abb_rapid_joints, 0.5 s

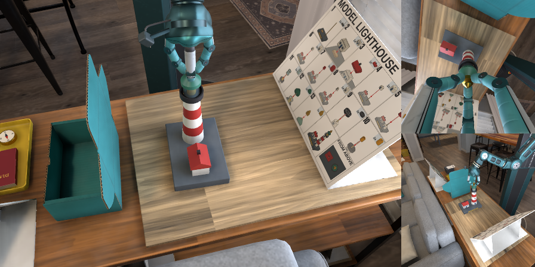R joints 83 27 89 9 -77 167, 156 -501 277, 0 0 -100, -35 94 0, 15, tips 0 -16 152, 13 7 152, -14 8 152. Torso joints 836. Base. Camera 344 -1026 792, -18 57 -80, 96 29 -1
MoveAbsJ [83.4,27.3,89.0,9.2,-77.1,167.2], vmax, fine, tool0;
g_MoveTo 15.3;
Set_thumb [0.0,-16.3,152.0];
Set_index [13.0,7.5,151.9];
Set_middle [-14.3,8.3,152.0];
Set_torso [836.1];
Set_base [0.0,0.0,0.0];

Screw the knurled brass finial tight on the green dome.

MoveAbsJ [83.1,27.6,88.6,8.5,-77.3,168.4], vmax, fine, tool0;
g_MoveTo 24.3;
Set_thumb [0.0,-21.9,150.8];
Set_index [17.4,9.7,151.0];
Set_middle [-18.3,10.3,150.9];
